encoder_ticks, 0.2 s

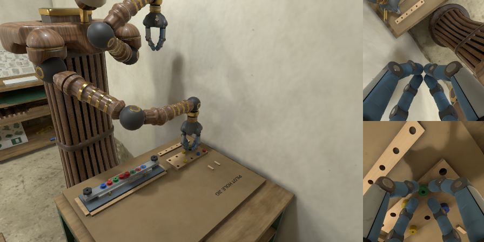R joints -7 71 -92 79 72 -84 99, 560 256 69, 0 0 -100, 98 -20 0, 31, tips 0 -26 179, 26 0 179, 0 25 179, -27 0 179. L joints -62 107 31 135 -148 -112 -6, 289 254 621, 0 0 -100, 0 -100 0, 10, tips 0 14 179, 14 0 178, 0 -15 179, -14 0 178. Torso joints 415. Base. Camera 1169 -782 867, -49 74 -46, 82 57 4
1974,2856,1001,2949,2862,1088,3169,31,0,-26,179,26,0,179,0,25,179,-27,0,179,1348,3264,2395,3584,361,772,1984,10,0,14,179,14,0,178,0,-15,179,-14,0,178,415,0,0,2048

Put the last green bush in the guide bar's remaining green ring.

1972,2852,993,2943,2859,1098,3168,23,0,-21,179,22,0,179,0,21,179,-23,0,179,1348,3263,2396,3586,362,773,1983,10,0,14,179,15,0,179,0,-15,179,-15,0,179,416,0,0,2048
